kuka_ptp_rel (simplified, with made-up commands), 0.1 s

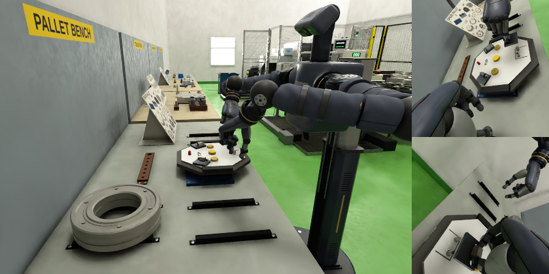R joints 77 29 -76 120 71 -65 -3, 419 40 146, 24 0 -97, 1 100 0, 3, tips 15 38 123, 16 66 125, 6 45 62, -10 42 56, -22 41 51. L joints 77 84 -71 116 107 -62 -26, 441 310 172, 0 -1 -100, -57 82 -1, 17, tips 15 -24 124, 16 -69 126, 6 -43 74, -10 -40 66, -21 -39 60. Torso joints 690. Base. Camera 583 1007 463, -6 -94 -32, -100 7 0

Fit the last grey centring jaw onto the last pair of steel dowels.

R: PTP_REL {A1 -1.01, A2 -0.32, A3 -0.88, A4 0.48, A5 -1.64, A6 0.48, A7 0.32}
R: GRIP(0.0)
L: PTP_REL {A1 0.01, A2 -0.04, A3 0.00, A4 0.01, A5 -0.04, A6 -0.01, A7 0.05}
L: GRIP(17.9)
